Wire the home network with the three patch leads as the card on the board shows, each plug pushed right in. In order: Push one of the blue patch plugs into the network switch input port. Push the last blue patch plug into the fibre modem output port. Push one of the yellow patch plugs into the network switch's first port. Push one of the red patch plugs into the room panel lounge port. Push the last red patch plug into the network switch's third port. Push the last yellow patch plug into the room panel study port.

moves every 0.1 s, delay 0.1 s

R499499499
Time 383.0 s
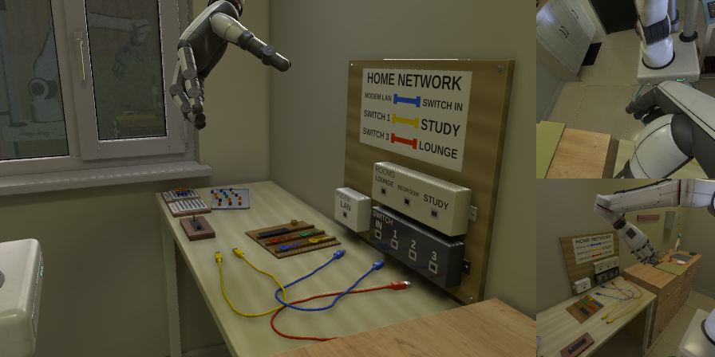C515 R487510438554562443416543467136t521485675i530648677m506649678r482650673l460647646e405456420

B500504500
B501515500
B501530500
B501543500
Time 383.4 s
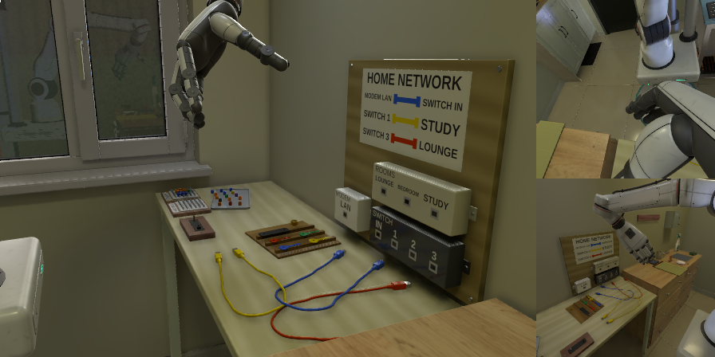C515 R486510441554562443416543467136t521485675i530648677m506649678r482650673l460647646e404456423

B502552500
B502558500
B502558500
B502555500
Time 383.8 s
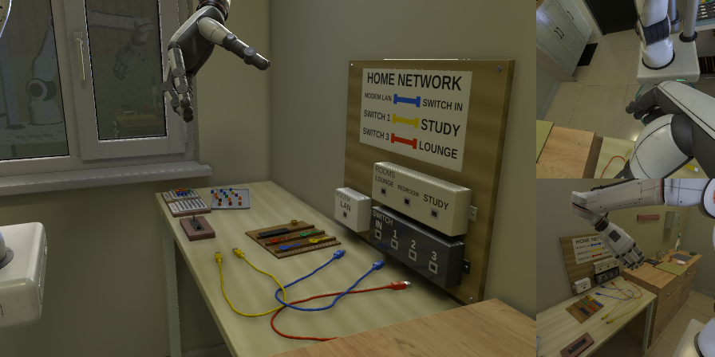C515 R477510464554562443416543467136t521485675i530648677m506649678r482650673l460647646e396456443

B502548500
B502537500
B501524500
hold
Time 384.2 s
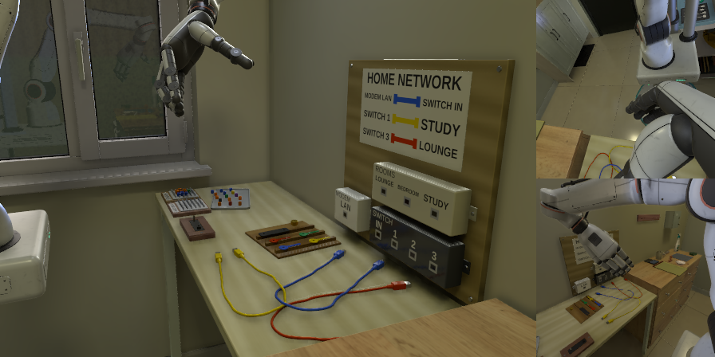C515 R470510482554562443416543467136t521484675i530648677m506649678r482650673l460647646e389456463

hold
hold
hold
hold
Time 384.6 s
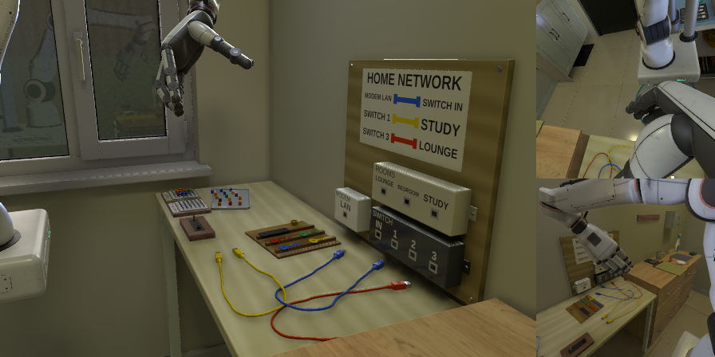C515 R470510482554562443416543467136t521484675i530648677m506649678r482650673l460647646e388456465

hold
hold
hold
Rm500498500
Ri497500500m500479499r500489502l500498501
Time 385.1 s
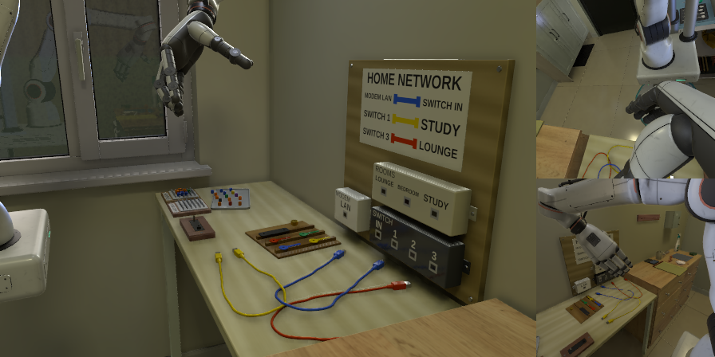C515 R470510482554562443416543467136t521484675i530648677m506649678r482650673l460647646e388456465

Ri494500500m500443482r500447494l502472509
Ri493500499m502425449r502413457l508428497
Rm503443434r504429429l510415458
Rm503476452r502470434l506447433
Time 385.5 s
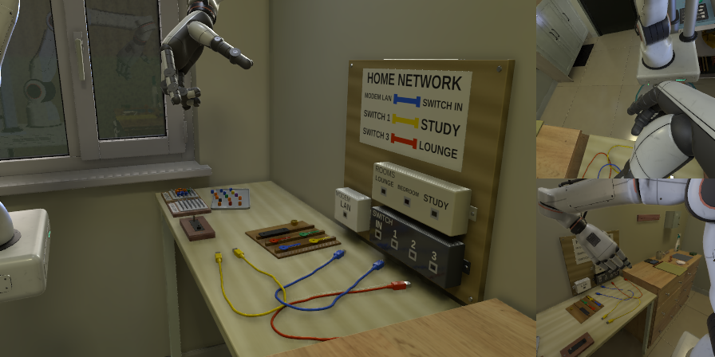C515 R470510482554562443416543467111t521484675i524648677m506586654r483587661l464608655e388456465

Ri499500500r501496467l502485452
Rm500499494l500501479
Rr500500497l501501494
Rl501501496
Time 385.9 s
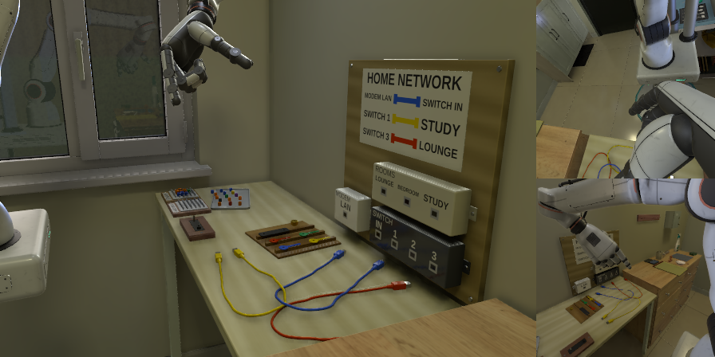C515 R470510482554562443416543467100t521484675i522648676m509562606r485557595l469555589e388456465

hold
hold
Rl500500499
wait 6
R501501499500499500500i500497501
R508508499499496502500t500506501i500487502
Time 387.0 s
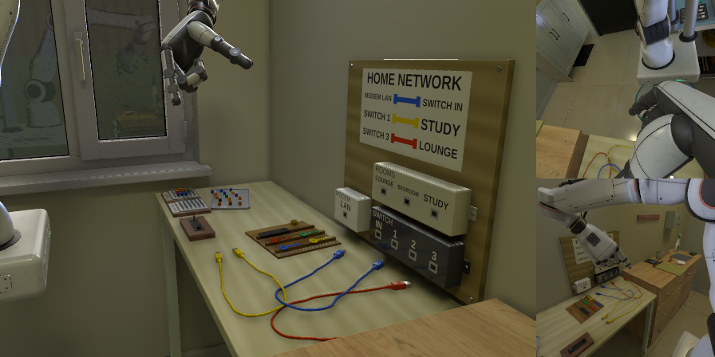C515 R470510482554562443416543467099t521484675i522648676m508562605r485557594l469555585e388456465

R516517499497491505500t500511502i500482502
R523525499496487506500t500512501i500486501
R527529498497485507500t500512500i500489500
R529531498497484507500t500510500i500490500
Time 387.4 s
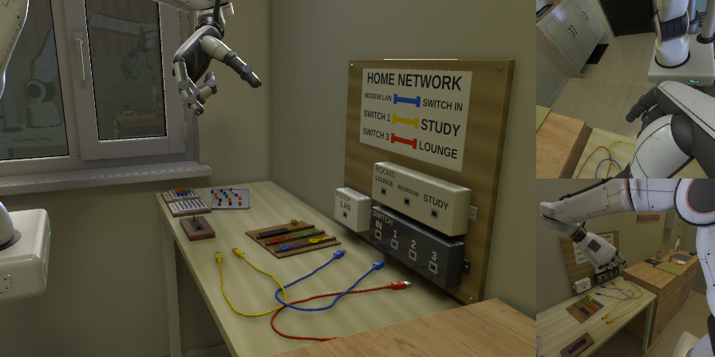C515 R478519483557563448419535453077t522497677i522629678m508562605r485557594l469555585e391458467

R529532498497483507500t500511500i500490500
R528533499497483507500t500511500i500489500
R528533499497483506500t500510500i500489494
R529533498497482506500t500510500i500489486
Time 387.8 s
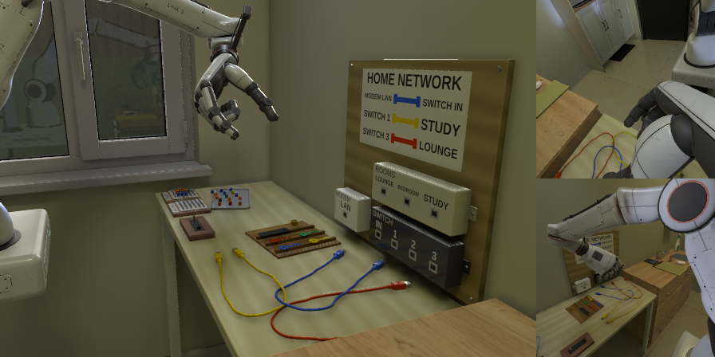C515 R492534483561567458429523433056t522511677i522614678m508562605r485557594l469555585e397462471

R529533498498482506500t500509497i502489480
R529533498498482506500t500509491i502490485
R528533498498483506500t501510483i502490493
R528533498498483506500t500507486i501491499
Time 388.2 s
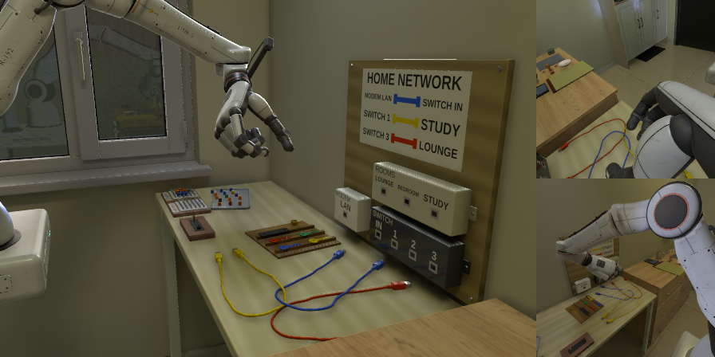C515 R505549483564571471447513416035t522524671i524598657m508562605r485557594l469555585e402465473

R529533498499482506500t500505488i500495500
R529534498499482506500t501508494i500497500
R529534498499482506500t502511496
R529534498499482506500t502510499m500500501
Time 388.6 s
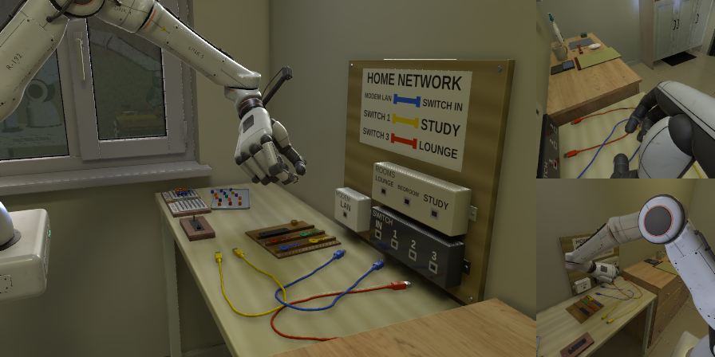C515 R518565484562577484469506405021t523534656i524592657m508562605r485557594l469555585e408470474

R529534497499482505500t500499501i501495498m500500499r500500499l501500499
R528533498499482505500t500499500i500499500m500500501r501500500l501500500
R528534498499482505500t500499499i500499500
R529534498499482505500t501507497i501495498m500500498r500501498l500500498
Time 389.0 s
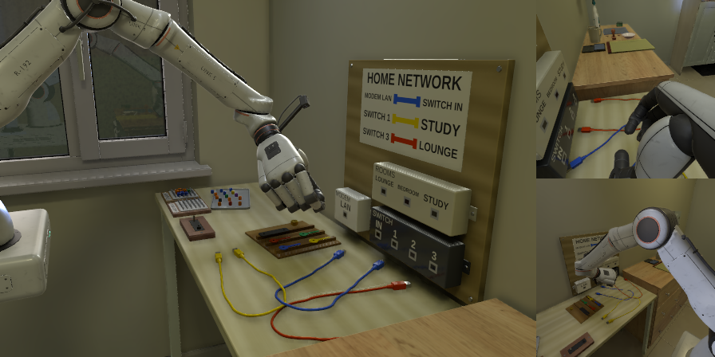C515 R531580484557582498494502400016t524538655i525590656m509561605r486557593l470555585e416475474

R529534497499482505500t500503500i499501500m500501500r499500500l501500500
R529534498499482504500i499502501l500500501
R528534498499483504500i499503501l500500501
R528534497499483504500m500500501r500500501
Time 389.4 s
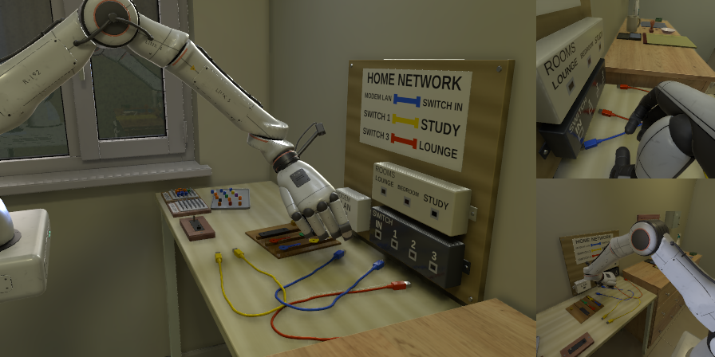C515 R544597484549586510520500402013t524542655i524591657m509562605r486557593l470555585e424483472

R527532497500483503500
R523527498500485502500
R518521498500488501500
R509510499500493500500
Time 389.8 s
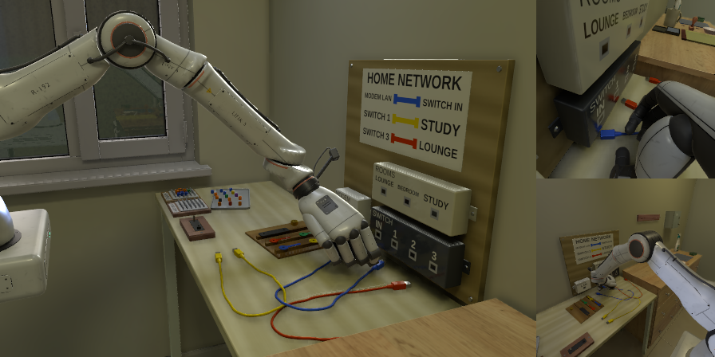C515 R554611484541589519542500409013t524542655i524591656m509562605r486557594l469555585e433492470

hold
R500497500
hold
R501499500
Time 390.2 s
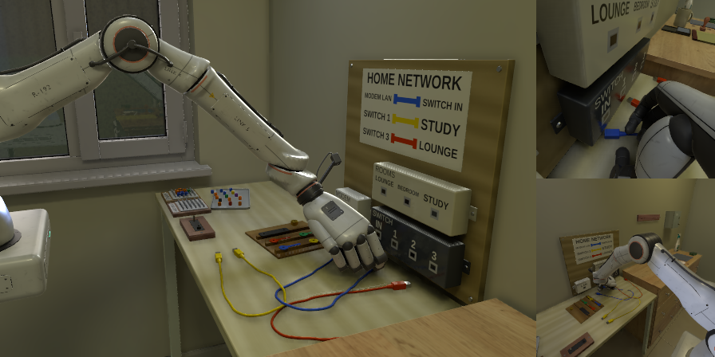C515 R556612484540589521546500411013t524542655i524591656m509562605r486557594l469555585e434494469

R506499500500499500500
R511500500500497500500
R512502499500496499500
R509503499500497499500
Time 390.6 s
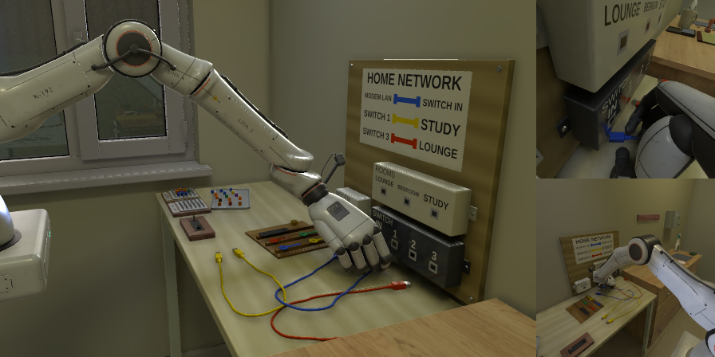C515 R559613484539589522548500412013t524542655i525591656m509562605r486557594l469555585e435496468

R505506500
R502507500
R501504500
hold
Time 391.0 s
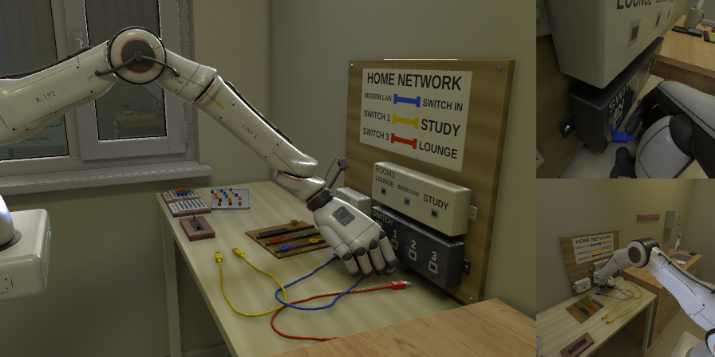C515 R561615484539589522550500413013t524542655i525591656m509562605r486557594l469555585e437499468

hold
Rt500503500i500498500
Rt500505500i500495500
hold
Rt500503500i501495500
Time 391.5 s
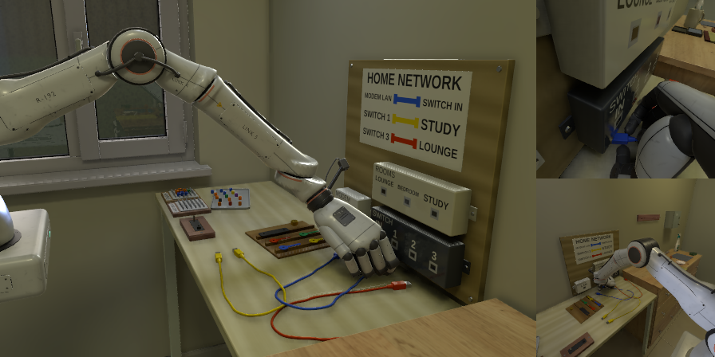C515 R562615484540589523550500413008t524546654i525588656m509562605r486557594l469555585e437500468

Rt500502500i501495500
Rt500502500i501495500
Rt499503500i500495500
Rt499499500i499500500
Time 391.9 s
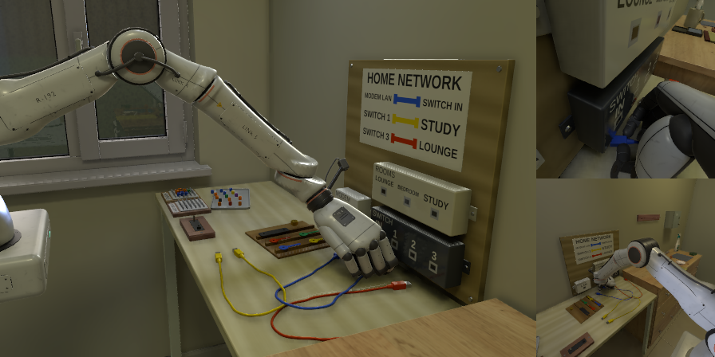C515 R562615484540589523550500413003t525548654i526583657m509562605r486557594l469555585e437500468

Rt500502498i500497498m500500499r500500499l501500499
Rt500506497i501493496m500499495r500500496l501501496
Rt501509496i502491495
Rt500506498i501495498m500500495r500500496l501501496
Rt500504499i500497499m500500495r500500496l501501496
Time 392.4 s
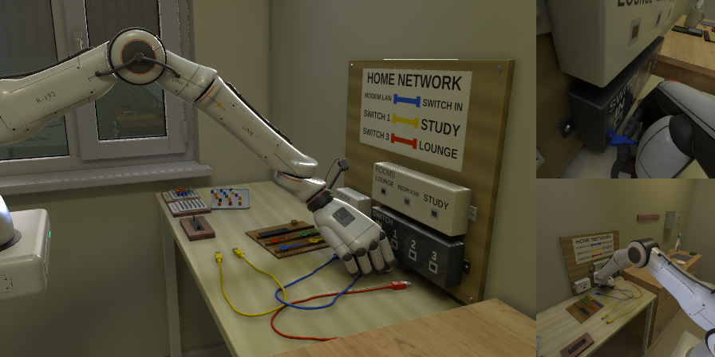C515 R562616484540589523550500413001t525549653i526581655m509561601r486557590l470556581e437500468

Rt500502499i500498499r500501496
Rm500500496r500501496l500501497
Rt500504499i501496499m500500496r500501496l500501497
Rm500500496r500501496l500501497
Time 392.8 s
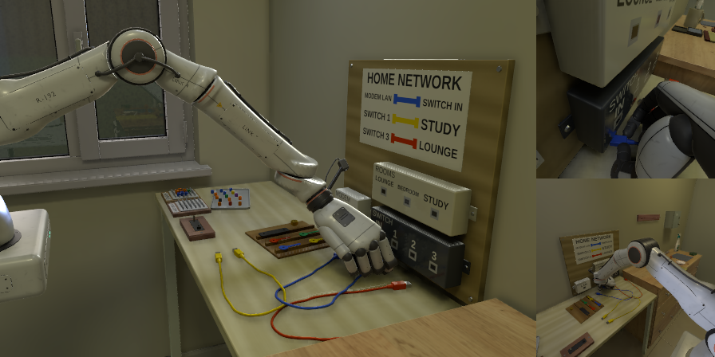C515 R562616484540589523550500413002t525548654i526581656m509561596r486558585l470558577e437500468

Rm500501496r500501496l500501497
hold
Rm500502498r499502498l500501498
hold
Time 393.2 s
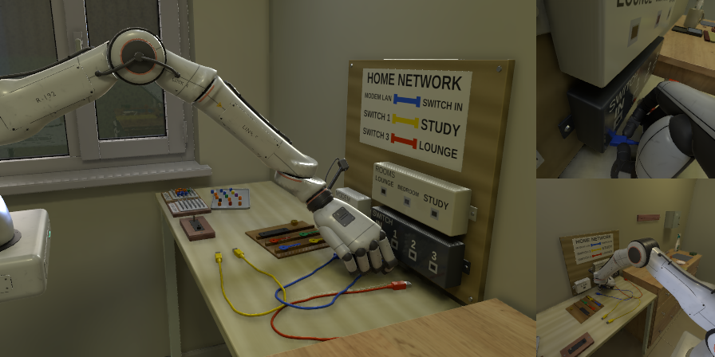C515 R562615484540589523550500413002t525549654i526581656m509563590r486559580l469559573e437500468

hold
R498499498
R495498497
R492498495
R489497493
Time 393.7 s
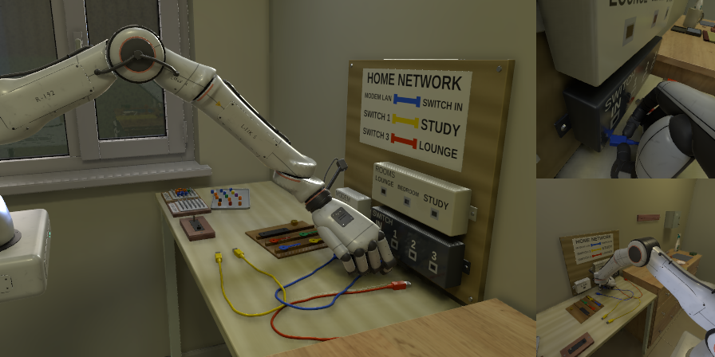C515 R560615483540589522550500413002t525549654i526581656m509564590r485560580l469560572e437499468

R489498492
R490499492
R494500495
hold
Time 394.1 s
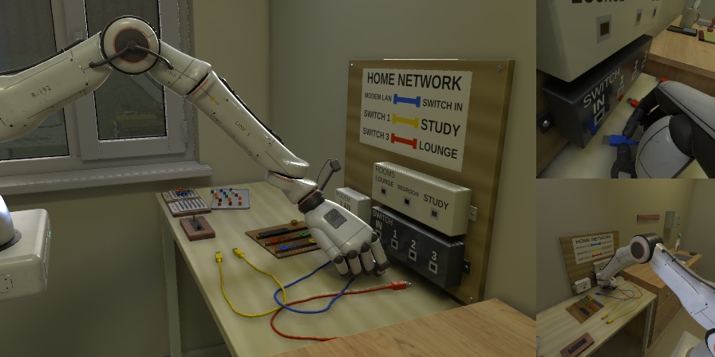C515 R556615480540589523550500413002t525549654i526581656m509564590r485560580l469560572e435495466

R499499500
hold
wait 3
R499498499
hold
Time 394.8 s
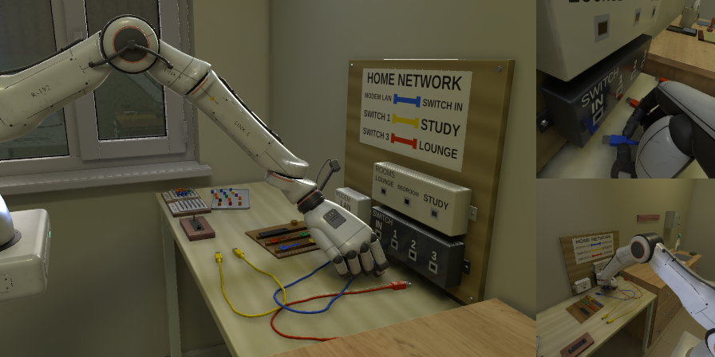C515 R556615480540589522550500413002t525549654i526581656m509564590r485560580l469560572e435494466

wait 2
Rt500502499i500498499
Rt499500500i500499500
Rt500499500i500501500
Rt500498500i500502500
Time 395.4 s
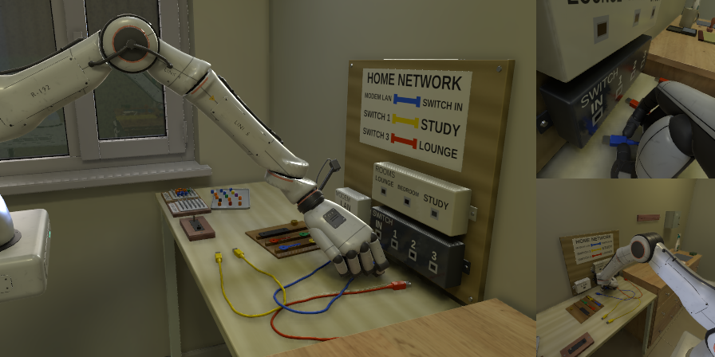C515 R556615480540589522550500413003t525548654i526581657m509564590r485560580l469560572e435494466

Rt501498500i500503500
Rt501497500i500503500
Rt500495500i499507500m500499506r500500504l501497503
Rt499496500m500498510r500498505l500498504
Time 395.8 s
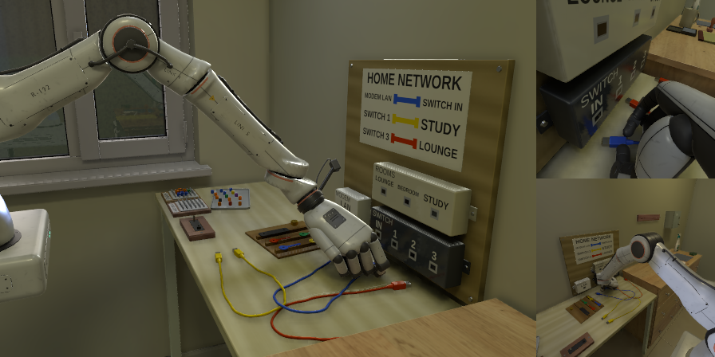C515 R556615480540589522550500413007t525545654i526585657m509564590r485560580l469560572e435494466

Rt499498500m500498510r501496506l501497508
Rm500500508r500498508l501499505
Rm500500505
Ri500501500m500501504r500501505l501500502
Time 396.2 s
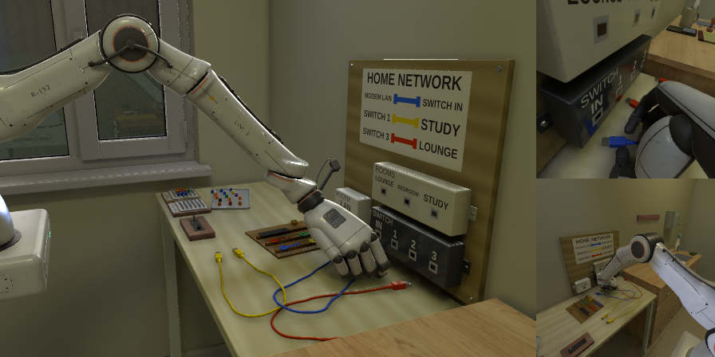C515 R556615480540589522550500413013t525542654i525590657m509561601r486556588l469556580e435494466

Rr500500503l500500502
Rl500500502
Rr500500501l500500502
Rr500500501l501500502
hold
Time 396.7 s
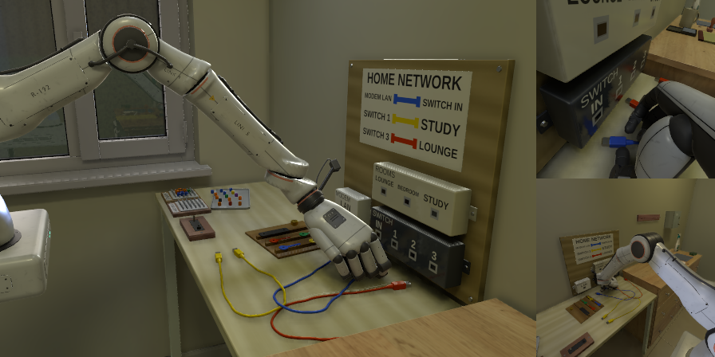C515 R556615480540589522550500413014t524542654i525592657m509562605r486557593l469556583e435494466

R500498500500496500500l501499501
R502498501500490500500
R503498501501487500500
R503499501501486500500
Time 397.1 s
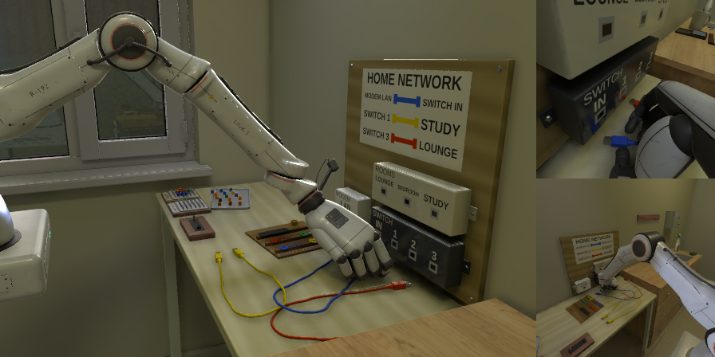C515 R557615481537589526558500418014t524542654i525592657m509562605r486557594l470555584e435493465

R502500501500488500500
R500501500
R499501500
R499501500
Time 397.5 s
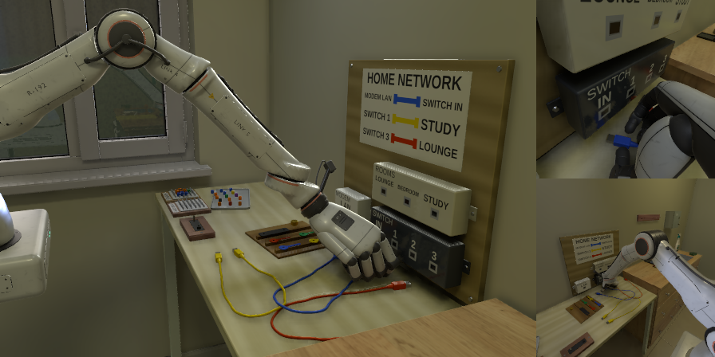C515 R557615481533589531568500427014t524542654i525592657m509562605r486557594l470555584e435492462

hold
Ri499500500
hold
Rt500505500i500495500
hold
Ri501495500
Rt500502500i501495500
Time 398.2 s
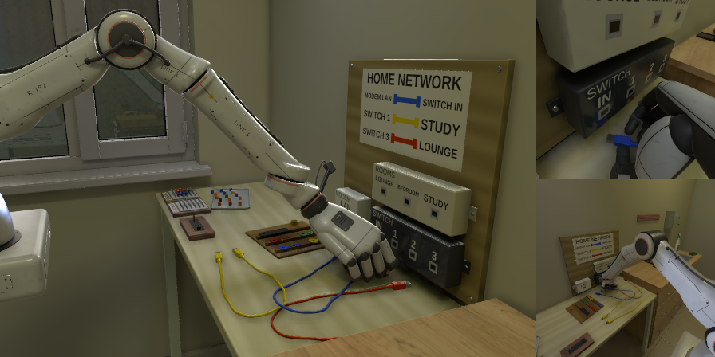C515 R557615481533589531568500427008t525546654i525588656m509562605r486557594l470555584e435493462

hold
Rt499502500i500496500
Rt499503500i500496500
Ri500496500
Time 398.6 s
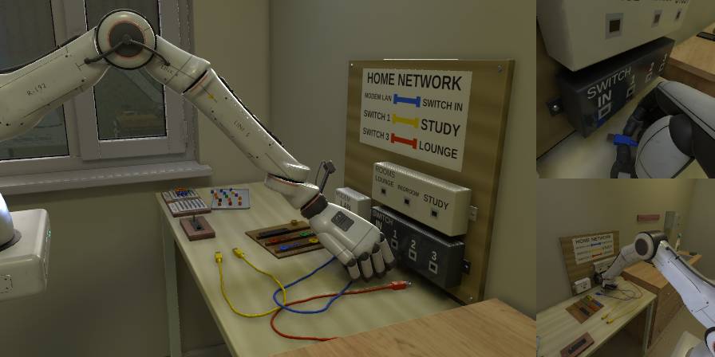C515 R557615481533589531568500427003t525548654i526582656m509562605r486557594l470555584e435493462

Rt500501499i500499499
Rt501505498i501495497m500500496r500501496l500501497
Rt501508496i502492495r500500496l501500496
Rt500505498i501495497m500500495r500500496l501501496
Rt500502499i500498499m500500495r500500496l501501496
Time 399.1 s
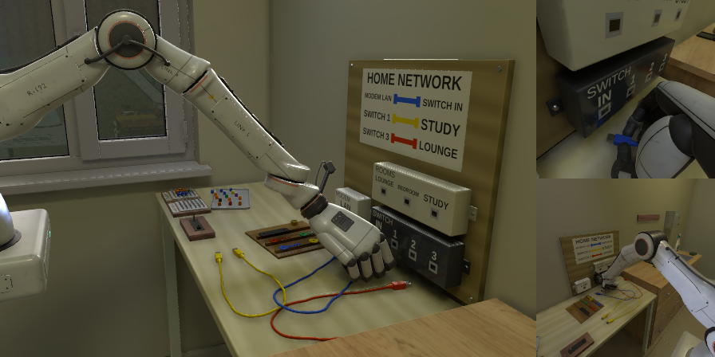C515 R557616481533589531568500427001t525549653i526581656m509562602r486557590l470556581e435493462

Rr500500496
Rm500500496r500501496l500501497
Rt500504499i501496499m500500496r500501496l500501497
hold
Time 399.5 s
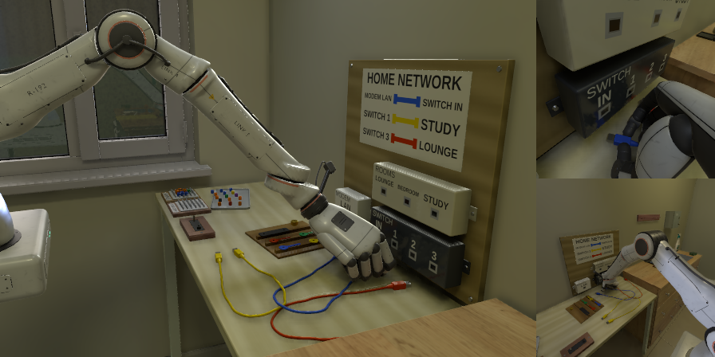C515 R557616481533589531568500427002t525549653i526581656m509562596r486557585l470557577e435493462

R500495500t500506499i501494498m500500496r499501496l500501497
R500489500t501507498i501493497m500500496
R497484499500501500500t501508498i501492497m500501497r499501497l500501498
R491482498500503501500t501508497m500501498r500502498
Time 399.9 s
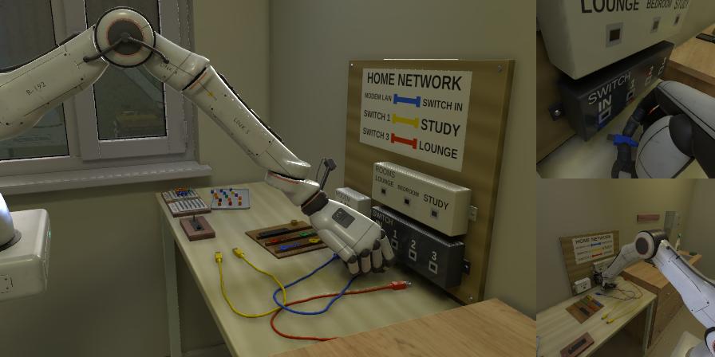C515 R557613481533589531568500426001t525549654i526581656m509563591r486558581l469559573e435492462

R488482498500506501500l500501499
R487482499499509501500i502491496r500502499
R489483500499512501500t501510496i502490495
R492484503499515501500t501512495i502488494
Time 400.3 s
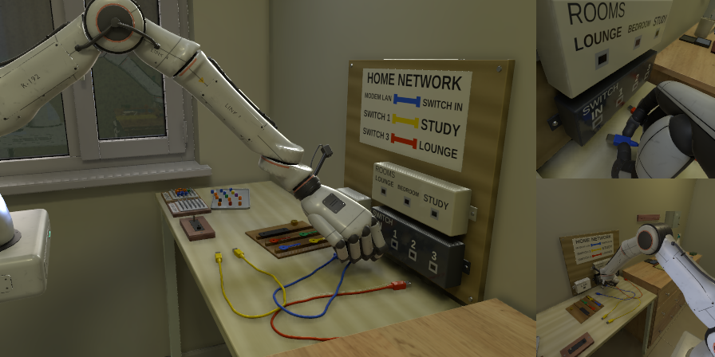C515 R553605480536590527559500420001t525550654i526580657m509564589r486560579l469560572e430486463

R495486505499516500500t501514494i502487492
R497487506499515500500t502515493i503485491
R499489505500513500500t502517492i503484490
R499492505500510500500
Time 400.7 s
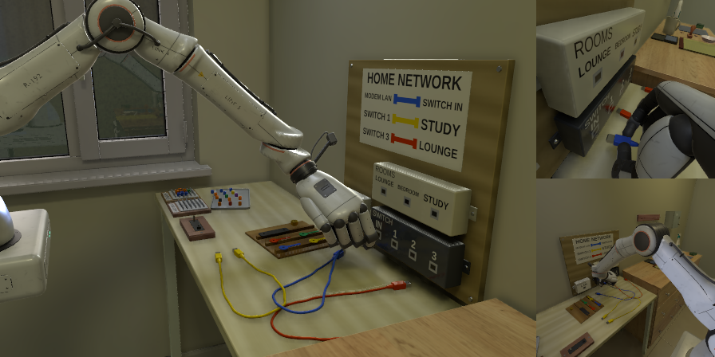C515 R551599482541590517540500408001t524550654i526580657m509564589r486561579l469560572e429486467

R499495502500506500500
hold
Rt502515493i503485491m500501499
Rt501510495i502489494r499501499l500500499
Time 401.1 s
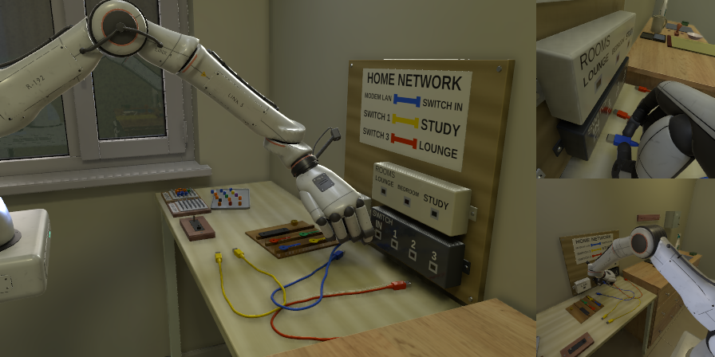C515 R551598483542590515533500406001t524550654i526580657m509564589r486561579l469560572e429487470

Rt501507497i501492496
R502499501
R507500502l501500500
R509500503
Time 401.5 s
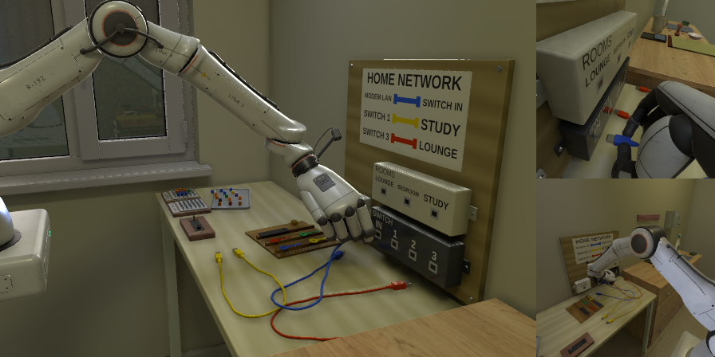C515 R552598483542590515533500406002t524549654i526580657m509564588r485561579l468560571e429487470

R507499502
R505498502
R503499501
R503500501
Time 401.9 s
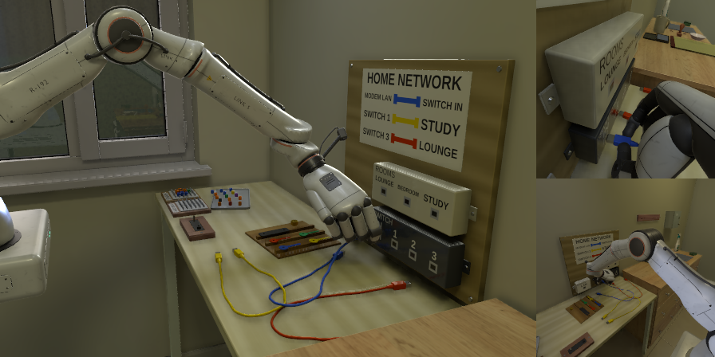C515 R555598485542590515533500406002t524549654i526580657m509564588r485561579l468560571e431490470

R503499501
R502499501
R501498500
hold
